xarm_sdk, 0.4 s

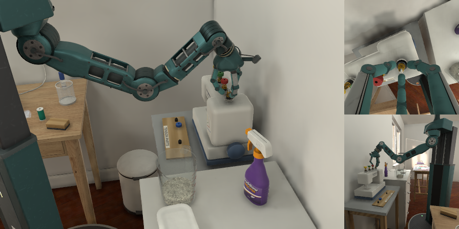R 505 -406 287, 6 -4 -100, -99 9 -6, 30, tips 0 -23 152, 20 12 152, -20 12 152. Base. Camera -475 -979 909, 64 55 -53, 62 -78 -5
arm.set_servo_cartesian([504.8, -406.3, 287.5, -176.3, -1.7, -95.2])
arm.set_gripper_position(171)
arm.move_thumb(0.0, -23.2, 152.3)
arm.move_index(19.9, 11.5, 152.3)
arm.move_middle(-20.2, 11.7, 152.2)
base.move(0.0, 0.0, 0.0)

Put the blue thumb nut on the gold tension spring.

arm.set_servo_cartesian([494.9, -376.2, 324.3, -172.2, -4.7, -93.8])
arm.set_gripper_position(215)
arm.move_thumb(0.0, -26.6, 152.3)
arm.move_index(23.9, 13.5, 152.3)
arm.move_middle(-22.7, 13.1, 152.2)
base.move(-0.2, 0.0, 0.0)
